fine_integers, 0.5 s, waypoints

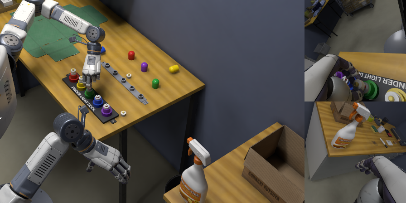R 565 -268 306, 0 0 -100, 100 0 0, 96, tips 15 -12 123, 21 106 124, 4 106 125, -13 107 122, -28 104 102. L 349 369 89, 1 0 -100, 1 100 0, 16, tips 15 -30 124, 24 -62 125, 6 -62 125, -10 -43 56, -22 -42 51. Base. Camera 747 -1085 1393, -5 73 -69, 99 12 5
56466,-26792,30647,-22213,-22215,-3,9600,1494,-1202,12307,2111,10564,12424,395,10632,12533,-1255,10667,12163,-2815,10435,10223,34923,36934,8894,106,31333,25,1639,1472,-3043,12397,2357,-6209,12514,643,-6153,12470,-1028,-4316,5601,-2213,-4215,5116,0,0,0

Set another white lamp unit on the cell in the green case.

56463,-26785,30660,-22211,-22220,-8,9600,1492,-1200,12307,2112,10562,12425,393,10631,12533,-1256,10666,12164,-2816,10434,10224,34977,36903,7608,106,31606,267,137,1613,-4275,12058,2292,-5436,12335,624,-5674,12283,-1078,-4275,5553,-2175,-4211,5113,4,-4,-2
